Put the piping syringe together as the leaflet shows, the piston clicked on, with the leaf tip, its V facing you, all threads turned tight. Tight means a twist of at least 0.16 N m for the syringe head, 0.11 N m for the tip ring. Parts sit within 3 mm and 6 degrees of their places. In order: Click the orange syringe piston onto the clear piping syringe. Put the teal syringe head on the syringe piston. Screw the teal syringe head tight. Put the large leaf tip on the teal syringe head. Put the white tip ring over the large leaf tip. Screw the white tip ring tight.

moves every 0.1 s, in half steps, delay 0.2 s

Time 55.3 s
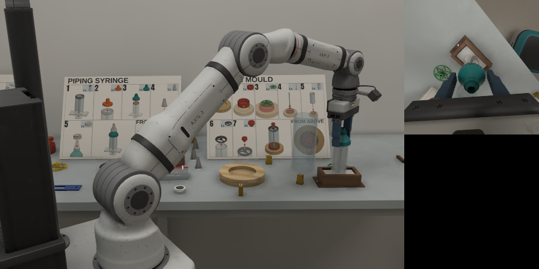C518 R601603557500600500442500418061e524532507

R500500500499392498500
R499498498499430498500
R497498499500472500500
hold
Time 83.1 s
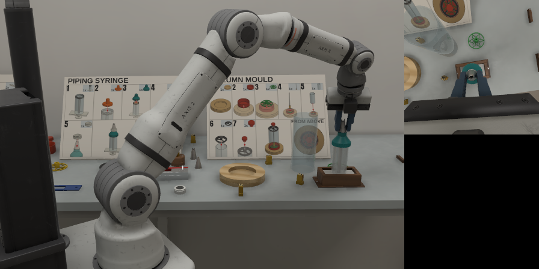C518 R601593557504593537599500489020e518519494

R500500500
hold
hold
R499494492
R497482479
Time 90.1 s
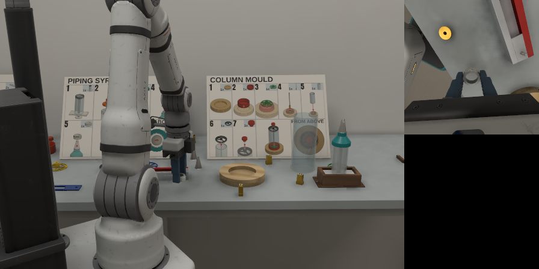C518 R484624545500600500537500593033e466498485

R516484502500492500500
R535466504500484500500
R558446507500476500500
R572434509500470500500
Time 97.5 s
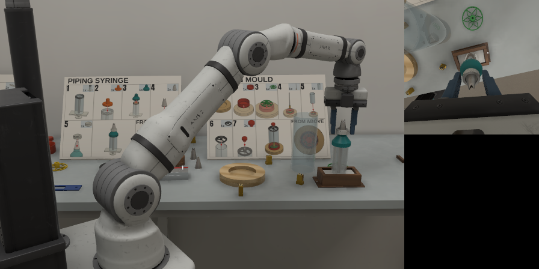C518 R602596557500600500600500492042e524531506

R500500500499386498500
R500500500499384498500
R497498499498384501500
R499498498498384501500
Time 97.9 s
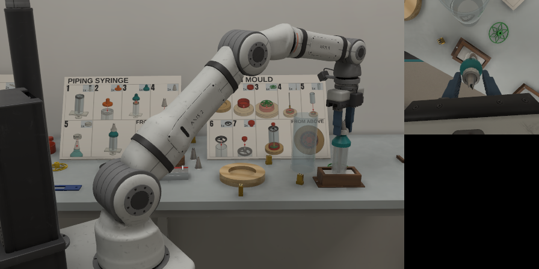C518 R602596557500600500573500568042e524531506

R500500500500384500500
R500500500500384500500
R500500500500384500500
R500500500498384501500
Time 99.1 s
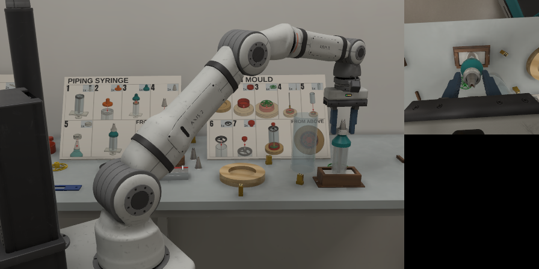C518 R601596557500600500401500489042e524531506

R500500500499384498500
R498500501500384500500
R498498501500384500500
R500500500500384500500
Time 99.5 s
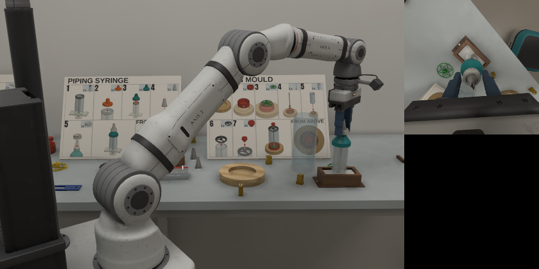C518 R602596557500600500442500419042e524531506

R500498500500392500500
R499498498500430500500
hold
hold
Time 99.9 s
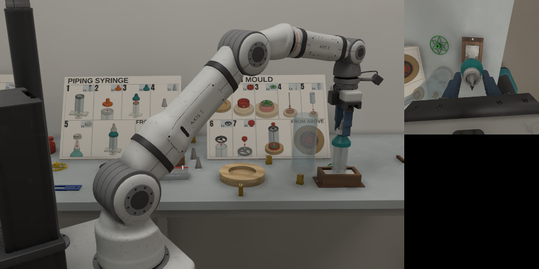C518 R601596557500600500519500402042e524531507

R500500500500500500486
hold
hold
hold
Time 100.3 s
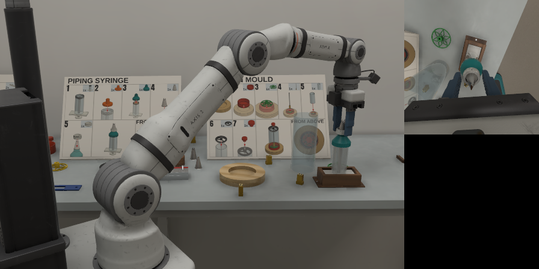C518 R601596557500600500531500405042e524531506

hold
hold
R500498500500508500494
R500498500500546500500
R500500500502588499500
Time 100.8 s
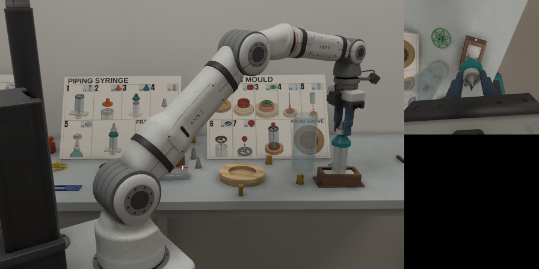C518 R601596557500600500531500405033e524531506

R500500500502612499500
R500500500500616500500
R500500500500616500500
R498500501500616500500
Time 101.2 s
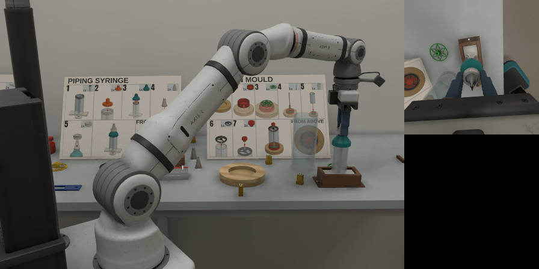C518 R601596557500600500479500402033e524531506

R498500501502616499500
R500500500502616499500
R500500500500616500500
R500500500500616500500
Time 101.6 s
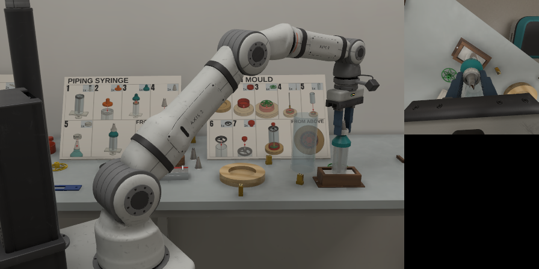C518 R601596557500600500413500450033e524531506

R500500500502616499500
R500500500502616499500
R500500500502616499500
R500500500500614500500
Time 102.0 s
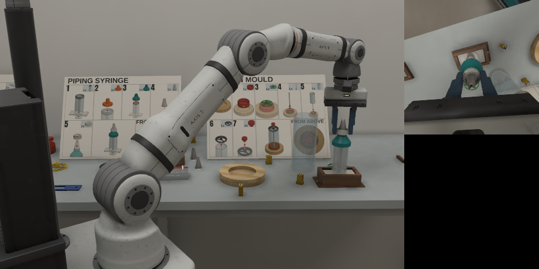C518 R601596557500600500405500531033e524531506

R500500500500614500500
R500500500502616499500
R500500500502616499500
R500500500502616499500
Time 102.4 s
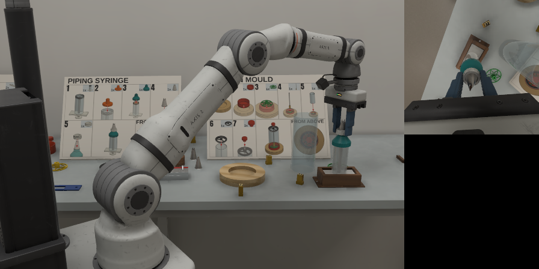C518 R601596557500600500458500591033e524531507

R500500500501616502500
R500500500501616502500
R500500500502616499500
R498500501502616499500
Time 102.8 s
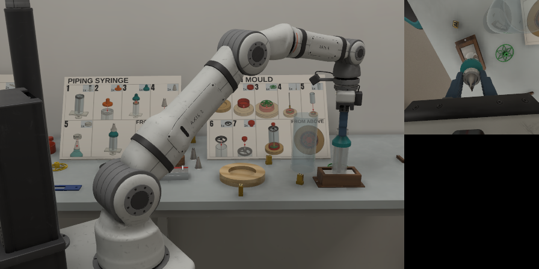C518 R601596557500600500540500592033e524531507

R498500501500616500500
R500500500500616500500
R500500500502616499500
R500500500502616499500
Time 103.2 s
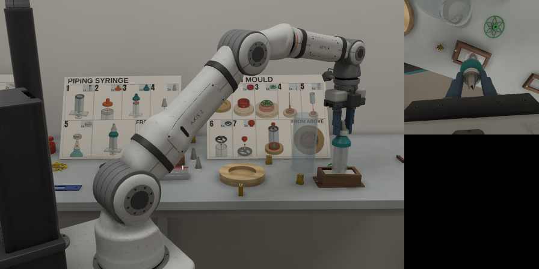C518 R601596557500600500595500532033e524531507

R500500500500616500500
R500500500500608500500
R500500500502570499500
hold
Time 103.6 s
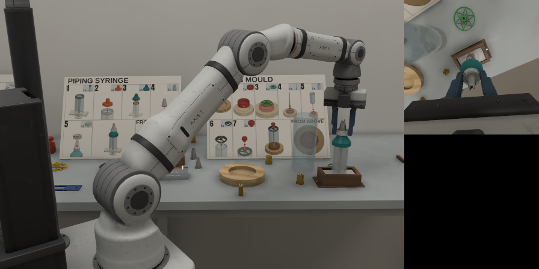C518 R601596557500600500587500451033e524531507

R498500501500504500500
hold
hold
R500500500500500500510
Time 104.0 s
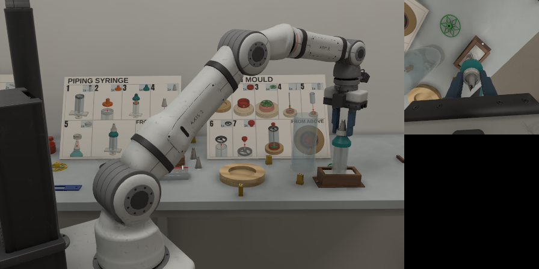C518 R601596557500600500568500427033e524531506

R500500500500500500509
hold
hold
R499498498500492500500
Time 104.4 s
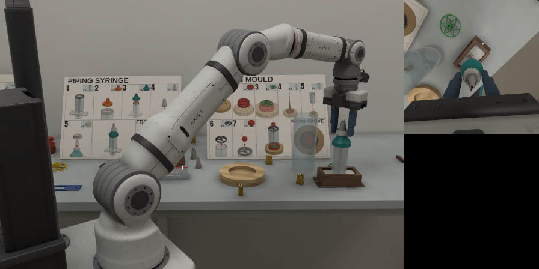C518 R601596557500600500568500427042e524531507

R499498498500456500500
R500500500500416500500
R500500500500394500500
R500500500500390500500
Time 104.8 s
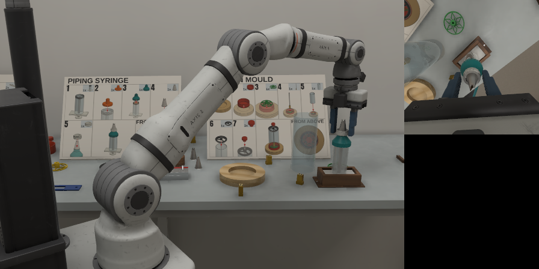C518 R601596557500600500582500443042e524531506

R499498498500390500500
R500500500498390501500
R500500500498388501500
R498500501500388500500
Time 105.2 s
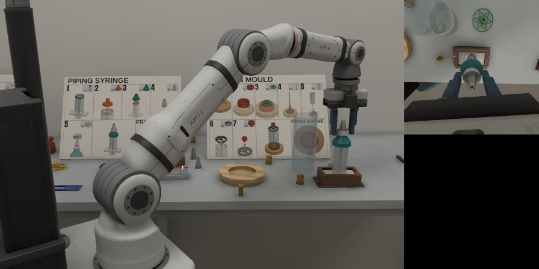C518 R601596557500600500598500518042e524531506

R499498498500390500500
R499498498500390500500
R500502500500390500500
R500500500500390500500
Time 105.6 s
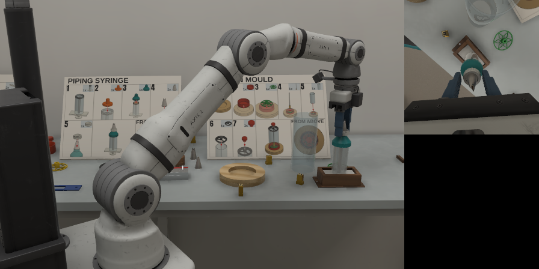C518 R601596557500600500556500583042e524531506

R500498500500390500500
R500500500500390500500
R500500500499390498500
R500500500499388498500
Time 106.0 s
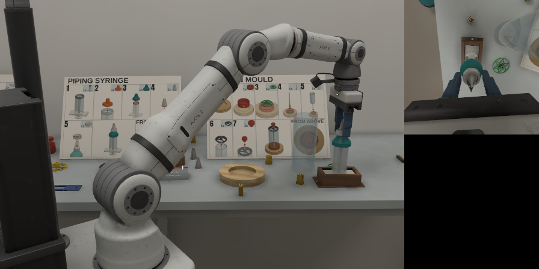C518 R601596557500600500479500598042e524531506

R498498501498388501500
R500500500498390501500
R500500500500390500500
R499498498500398500500
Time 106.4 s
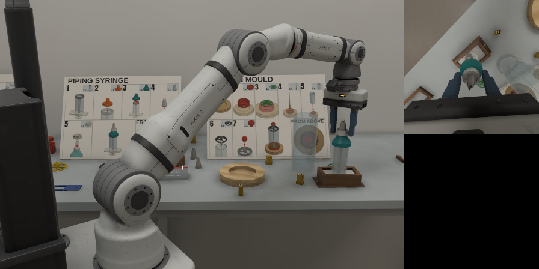C518 R601596557500600500415500553042e524531506

R499498498499434498500
R500500500499474498500
hold
R500500500500500500486
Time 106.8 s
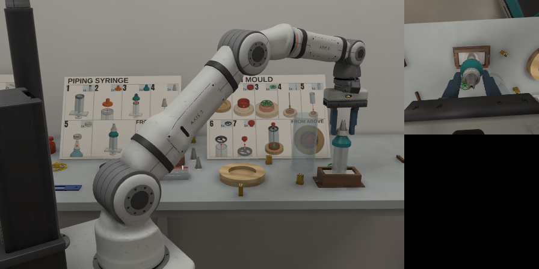C518 R601596557500600500400500497042e524531506

hold
hold
hold
R500500500500508500500
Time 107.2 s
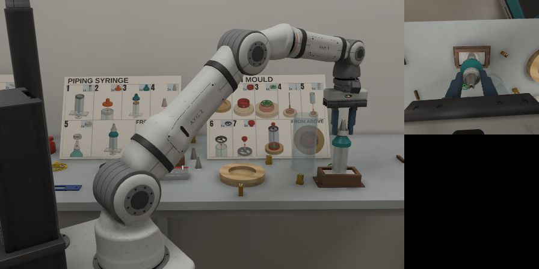C518 R601596557500600500400500497033e524531506

R500500500500542500494
R500500500500578500500
R498500501500596500500
R498500501502600499500
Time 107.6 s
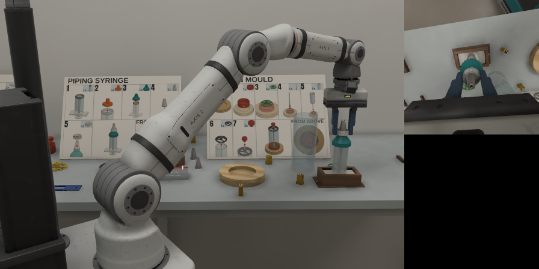C518 R602596557500600500401500516033e524531506

R500500500502602499500
R500500500503602501500
R500500500501602502500
R500500500501602502500
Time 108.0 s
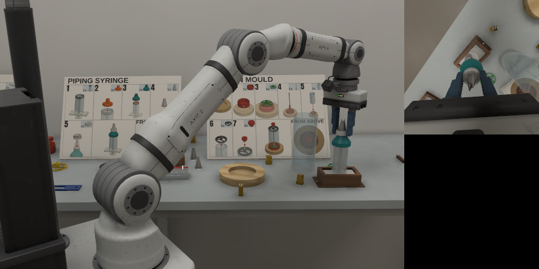C518 R601597557501600500437501578033e524531507

R498500501502602499500
R498500501502602499500
R498500501502602499500
R500500500503602501500
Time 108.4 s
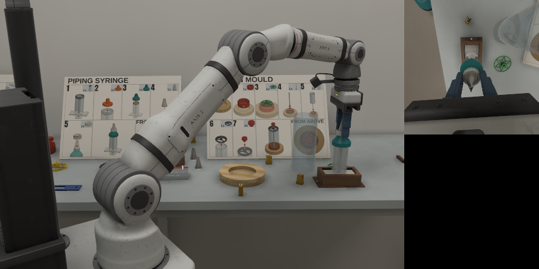C518 R601597557500600500505500600033e524531507

R500500500503600501500
R500500500502600499500
R500500500500602500500
R500500500500600500500
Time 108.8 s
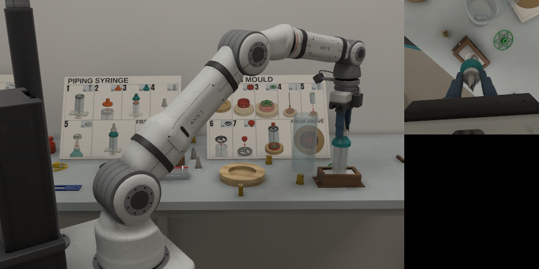C518 R601597557500600500570500571033e524531506

R500500500502586499500
R500500500502572499500
R500500500500566500500
R500500500500560500500
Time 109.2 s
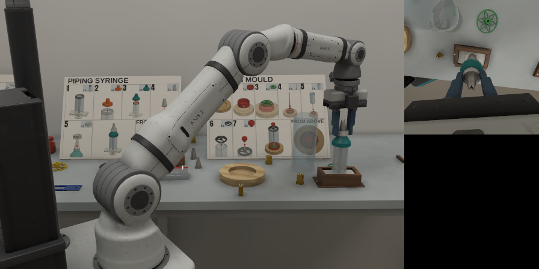C518 R601597557500600500599500513033e524531506

R500500500499538498500
hold
R500500500500504500500
hold
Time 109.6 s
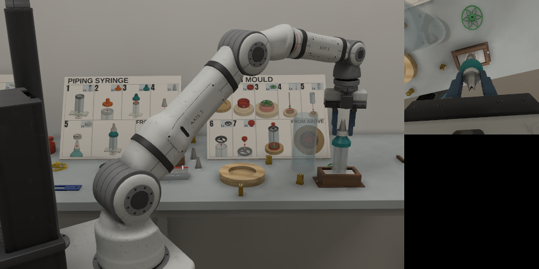C518 R601597557500600500598500479033e524531506

hold
R500500500500500500510
R500500500500500500509
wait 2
R500496500
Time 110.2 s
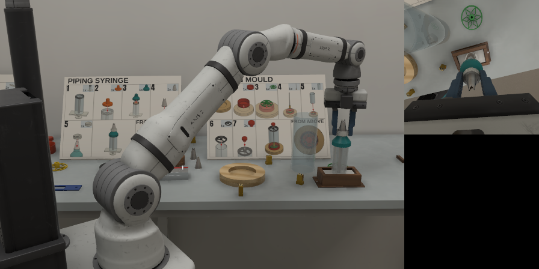C518 R601597557500600500598500479033e524531506

R498480501
R499462498502500499500
R498454495507504497500
R495458489515508495500
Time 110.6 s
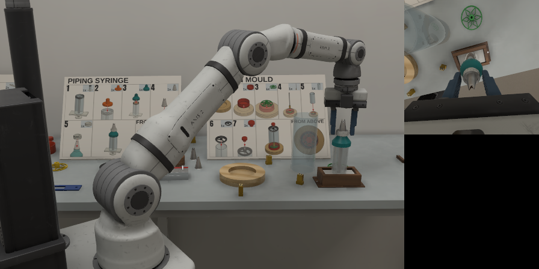C518 R601596557500600500598500479042e524531506

R493468485524510494500
R495474485527512492500
R495476485529512491500
R495476485532512492500
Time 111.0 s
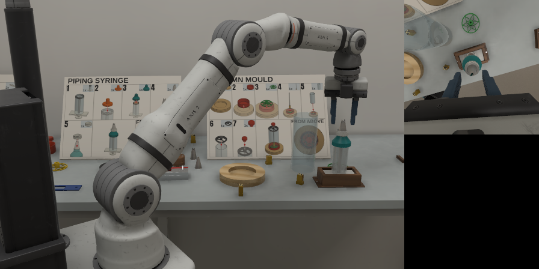C518 R600587555503599510597499474042e520524501

R494480483529512491500
R495484485524510494500
R497490493
R499496498504502498500
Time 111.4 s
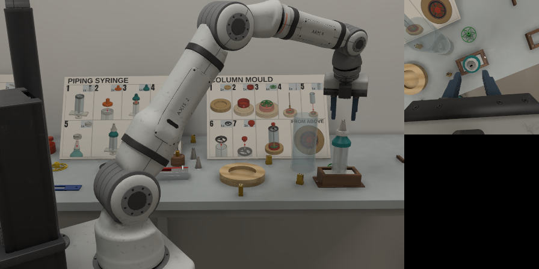C518 R600583552511595530594500466042e512514492

hold
hold
R487490490500500500503
R474478481501500502510
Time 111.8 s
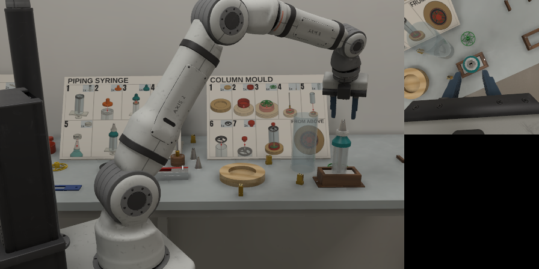C518 R599582551514593535593500463042e509512489

R455460468
R444452459500500500506
R439450457
R441454461
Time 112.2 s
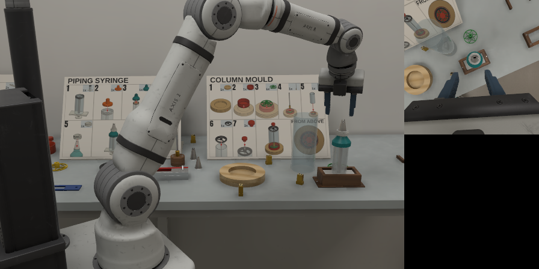C518 R594578548513593535593500463052e504508486

R456464469
R471474478
R484488489
R495496498500500500503
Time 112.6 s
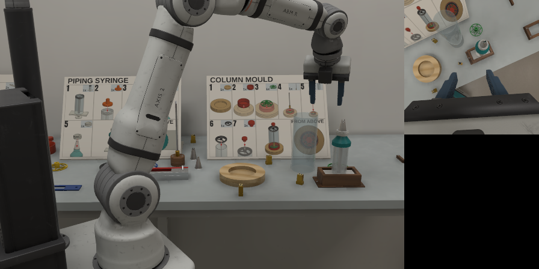C518 R582568540514593535593500463058e492501479

hold
hold
hold
hold
